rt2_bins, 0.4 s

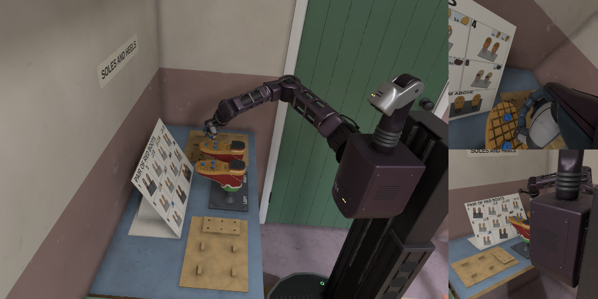R 516 -421 975, 0 0 -100, 52 -86 0, 0, tips 15 33 90, 17 41 91, 6 37 59, -9 35 52, -18 34 47. Base. Camera 585 691 1676, -10 -82 -56, -100 8 6

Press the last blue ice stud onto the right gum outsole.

0 91 132 142 128 128 181 78 126 92 140 124 168 139 128 128 131 128 128 129 128 128 129 128 128 128
